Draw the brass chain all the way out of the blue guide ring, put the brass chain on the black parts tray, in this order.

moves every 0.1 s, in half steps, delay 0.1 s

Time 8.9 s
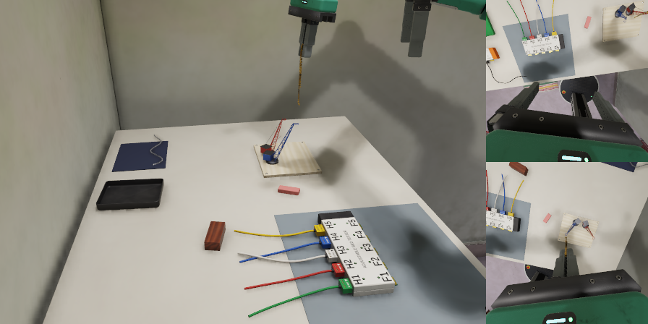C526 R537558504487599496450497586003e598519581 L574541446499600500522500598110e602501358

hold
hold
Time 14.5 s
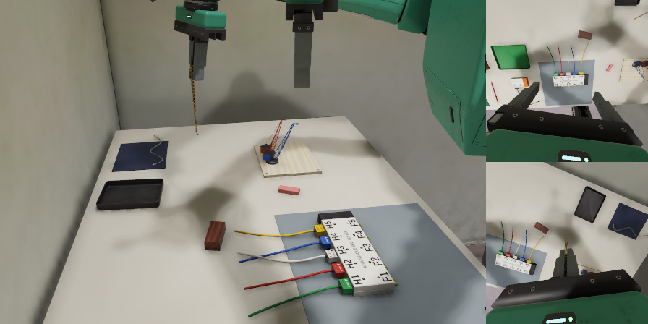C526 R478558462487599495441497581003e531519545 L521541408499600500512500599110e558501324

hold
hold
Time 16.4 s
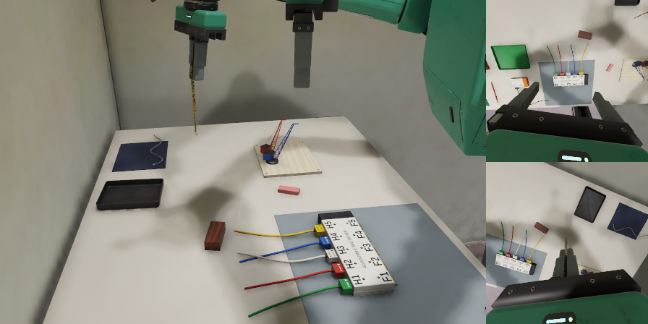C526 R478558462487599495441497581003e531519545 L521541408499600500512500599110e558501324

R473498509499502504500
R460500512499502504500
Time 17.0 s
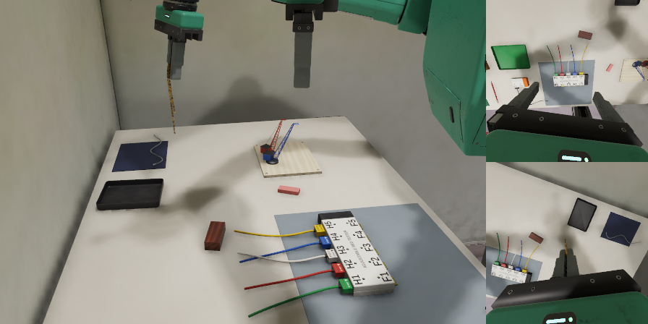C526 R464558465482598493443495582003e530520542 L521541408499600500512500599110e558501324

R411528526496506511500
R419552525497506513500
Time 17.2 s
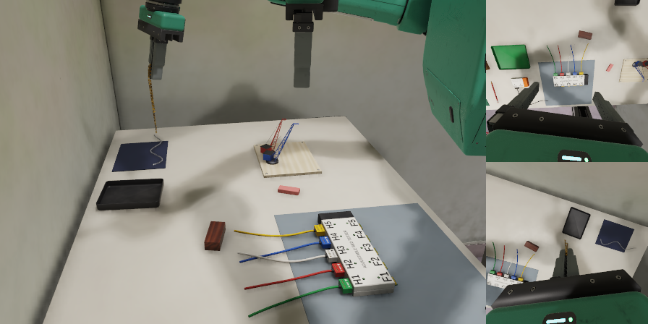C526 R454559468479597493446495584003e529521539 L521541408499600500512500599110e558501324

R435574519497508513500
R452586514497508513500
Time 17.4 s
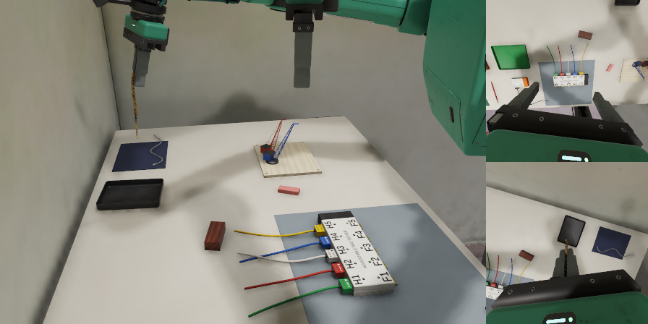C526 R445564470475596492448494585003e528524536 L521541408499600500512500599110e558501324

R469584510496506511500
R481576508496504511500
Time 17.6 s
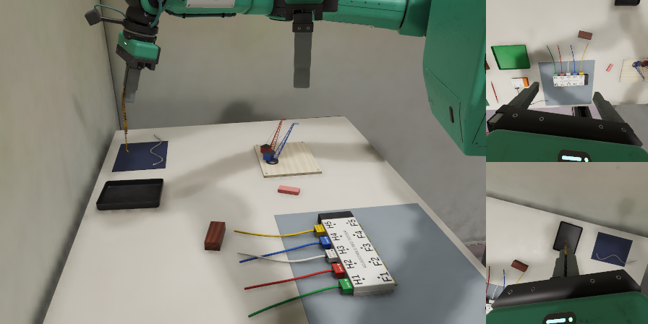C526 R439574472471595491451493587003e527529535 L521541408499600500512500599110e558501324

R489564506498504509500
R495550503499504506500
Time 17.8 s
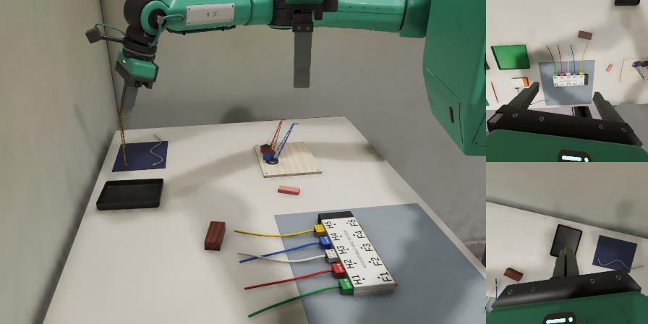C526 R436583472467594491452492588003e527534537 L521541408499600500512500599110e558501324

R496532503499502504500
R500518502
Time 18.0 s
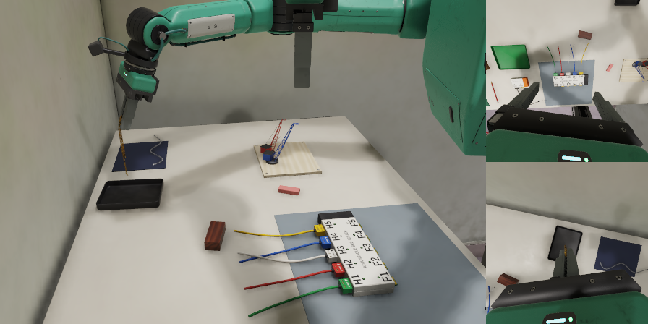C526 R435588473465593491454491588003e527537537 L521541408499600500512500599110e558501323

R500506502498500502500
hold
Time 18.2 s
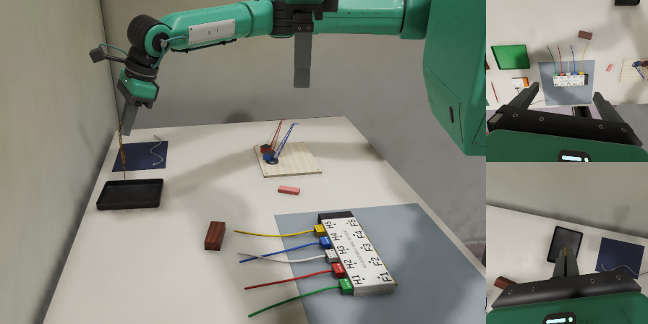C526 R435591473464593490454491588003e527539537 L521541408499600500512500599110e558501323

hold
hold
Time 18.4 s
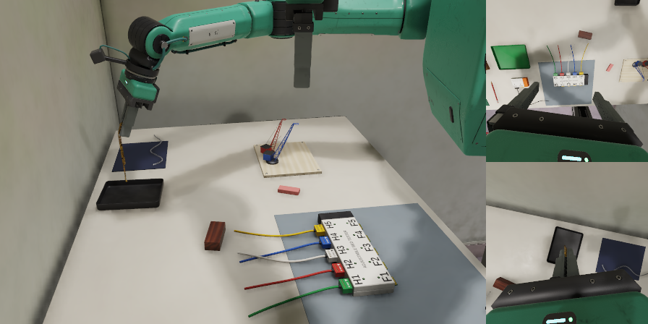C526 R435591472464593490454492588003e527539537 L521541408499600500512500599110e558501323

hold
hold
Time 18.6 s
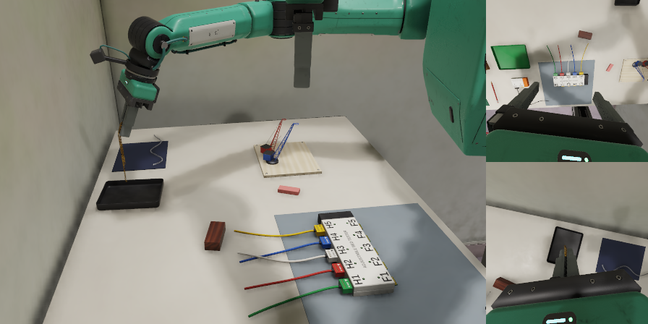C526 R435591472464593490454492588003e527539537 L521541408499600500512500599110e558501323

hold
hold
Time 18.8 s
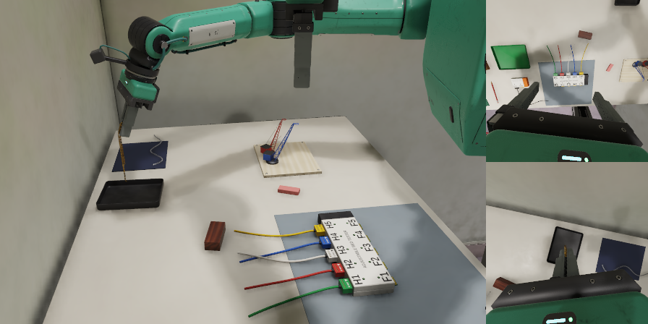C526 R435591472464593490454492588003e527539537 L521541408499600500512500599110e558501323

hold
hold
hold
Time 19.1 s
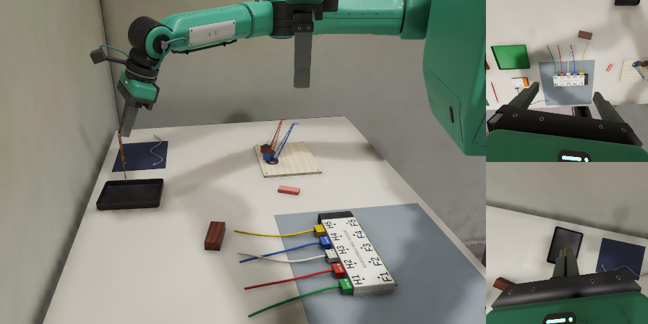C526 R435591472464593490454492588003e527539537 L521541408499600500512500599110e558501323

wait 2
R504504501
R504512501
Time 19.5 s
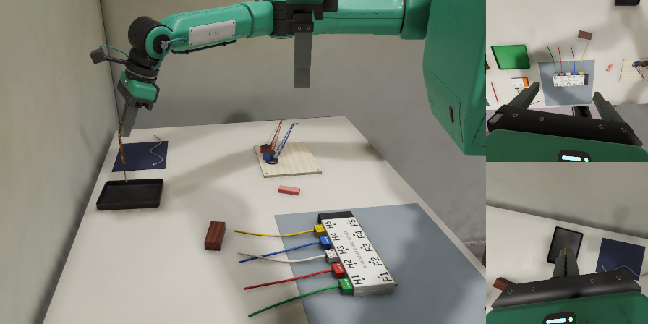C526 R435591472464593490454492588003e527539537 L521541408499600500512500599110e558501323

R502524502
R502534500
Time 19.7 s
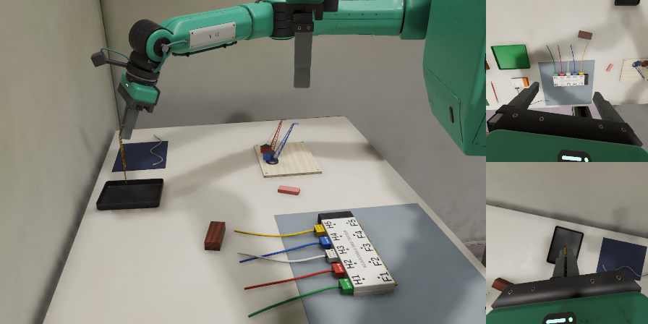C526 R435593472464593490454492588003e527540538 L521541408499600500512500599110e558501323

R502548500
R502558500
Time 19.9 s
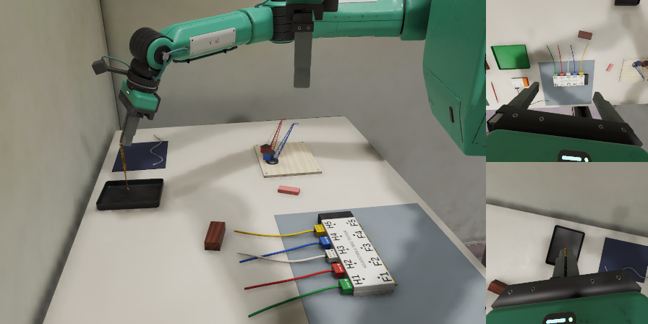C526 R435598472464593490454492588003e527542537 L521541408499600500512500599110e558501323

R504568501
R504570501
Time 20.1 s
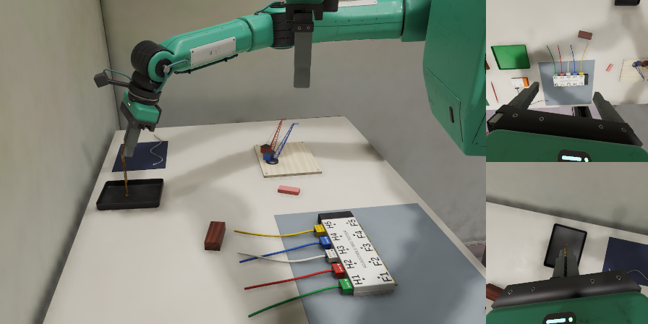C526 R434605472464593490454492588003e527545536 L521541408499600500512500599110e558501323

R502568502
R502562502
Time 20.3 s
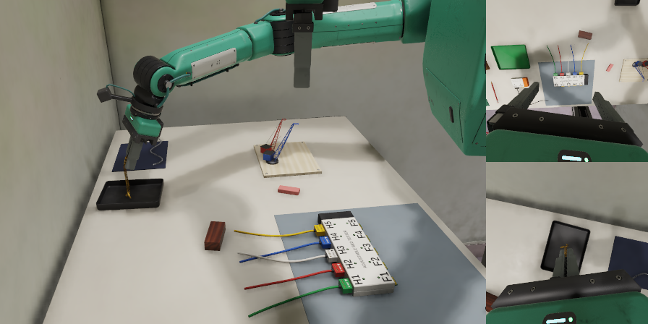C526 R435613472464593490454492588003e527549536 L521541408499600500512500599110e558501323

R504552501
R505542503
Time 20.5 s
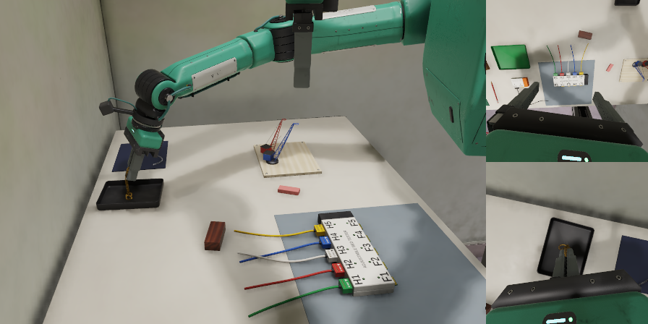C526 R435620472464593490454492588003e528553534 L521541408499600500512500599110e558501323

R503526504
R502516502
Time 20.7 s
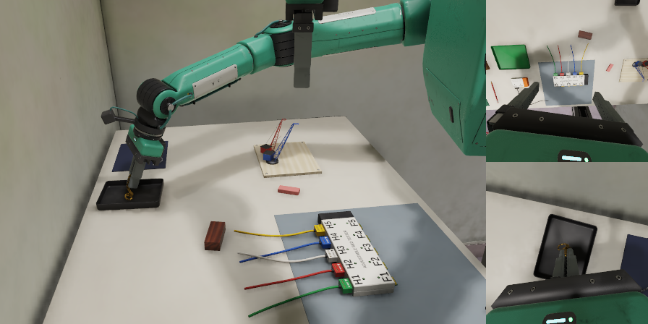C526 R435624472464593490454492588003e528556534 L521541408499600500512500599110e558501323

hold
hold
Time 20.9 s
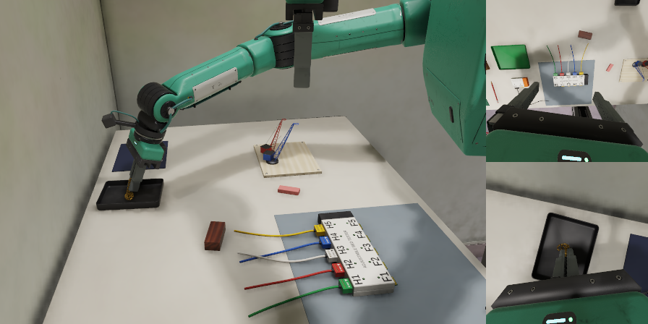C526 R435626472464593490454492588003e528557533 L521541408499600500512500599110e558501323

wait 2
R502498502500500500522
hold
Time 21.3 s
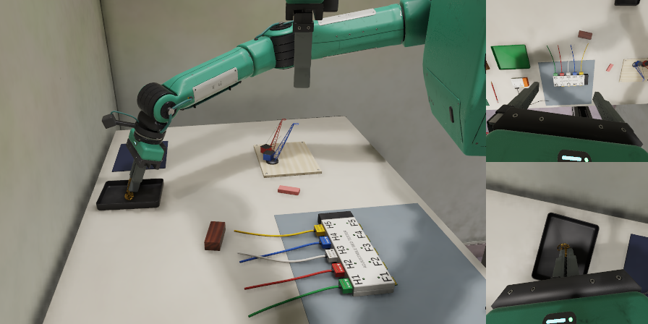C526 R435626472464593490454492588003e528557533 L521541408499600500512500599110e558501323

hold
hold
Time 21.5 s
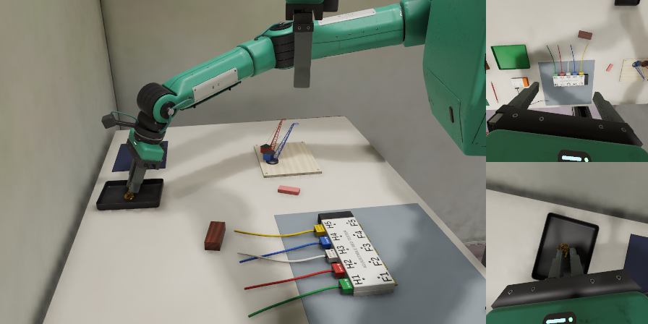C526 R435626472464593490454492588024e528557533 L521541408499600500512500599110e558501323

R504496501
R507488503
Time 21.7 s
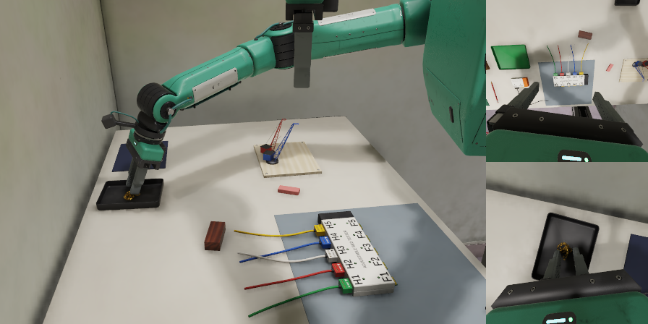C526 R435626472464593490454492588025e528557533 L521541408499600500512500599110e558501323

R509480504500500500540
R513464505500500500540
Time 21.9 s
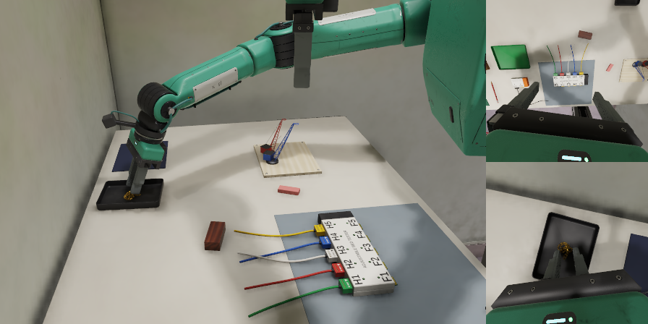C526 R435625472464593490454492588025e528556534 L521541408499600500512500599110e558501323

R520448506500500500540
R522428506500500500540
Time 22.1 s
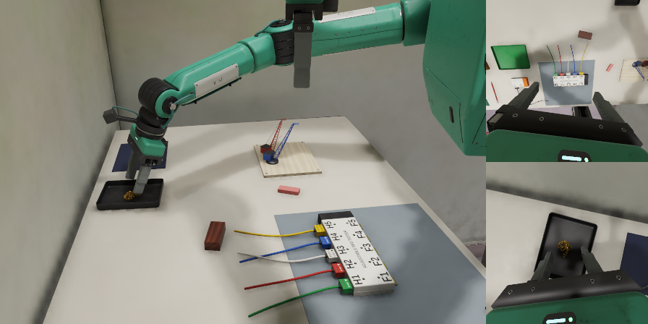C526 R436622472464593490454492588065e528554536 L521541408499600500512500599110e558501323

R522414506500500500525
R519408504
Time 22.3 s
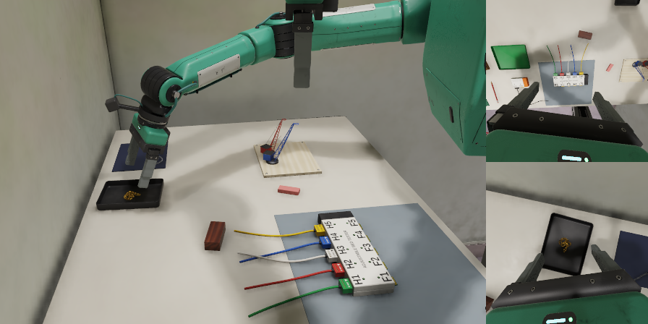C526 R438614473464593490454491588105e528550540 L521541408499600500512500599110e558501323

R515410505
R511422504
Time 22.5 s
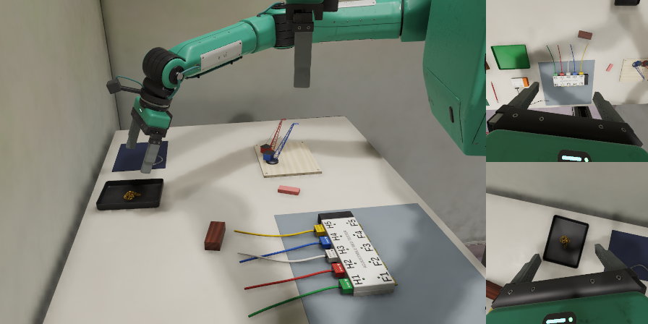C526 R440605474464593490454491588110e528545543 L521541408499600500512500599110e558501323

R509436504
R507458503
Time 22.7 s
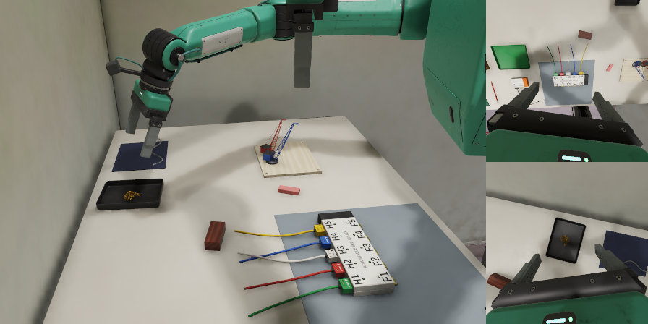C526 R441596474464593490454491588110e528540544 L521541408499600500512500599110e558501323

R505474503
R504486501
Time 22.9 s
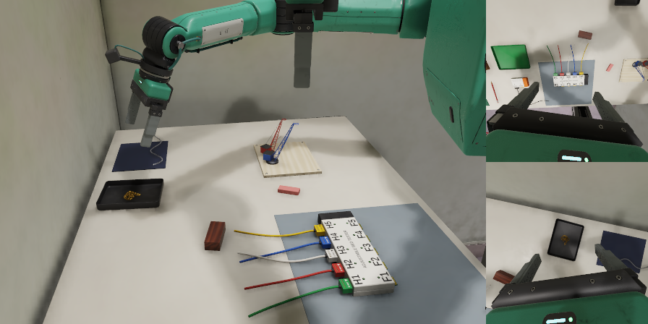C526 R442591474464593490454491588110e529538545 L521541408499600500512500599110e558501323

hold
hold
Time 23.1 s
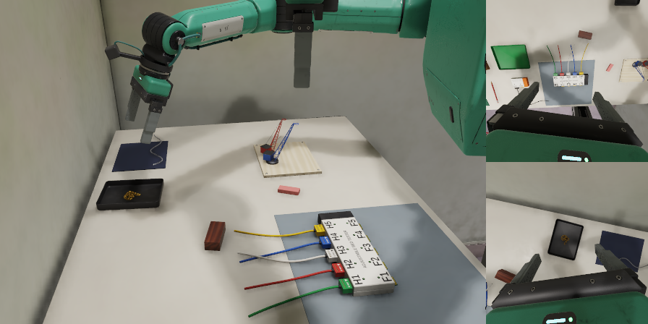C526 R442590474464593490454491588110e529537545 L521541408499600500512500599110e558501323

hold
hold
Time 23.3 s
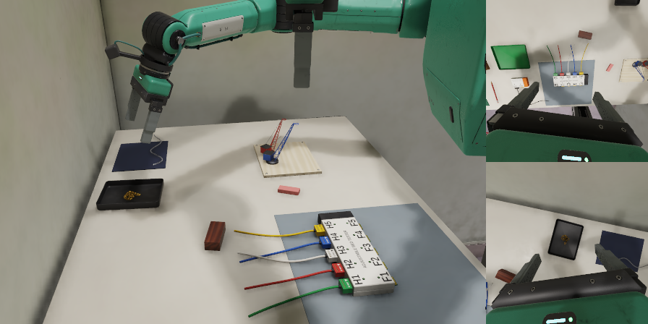C526 R442589474464593490454491588110e529537545 L521541408499600500512500599110e558501323

hold
hold
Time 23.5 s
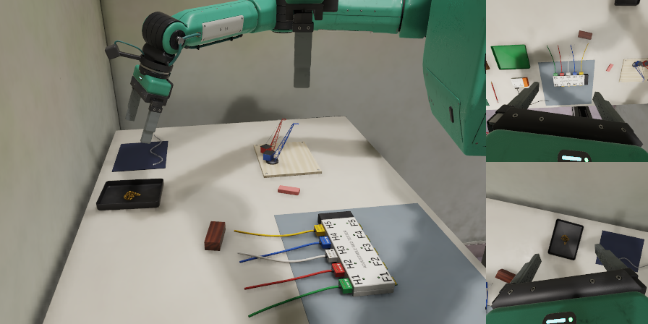C526 R442590474464593490454491588110e529537545 L521541408499600500512500599110e558501323

hold
hold
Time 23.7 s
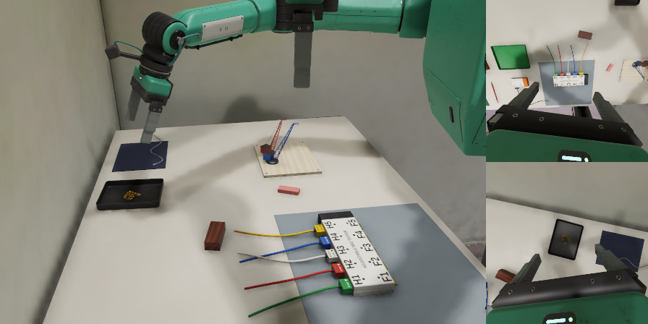C526 R442590474464593490454491588110e529537545 L521541408499600500512500599110e558501323

hold
hold
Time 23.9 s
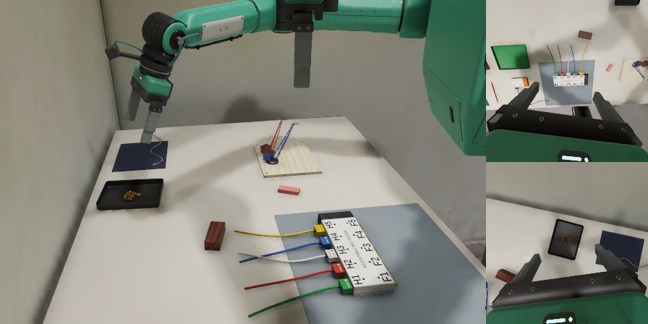C526 R442590474464593490454491588110e529537545 L521541408499600500512500599110e558501323

done
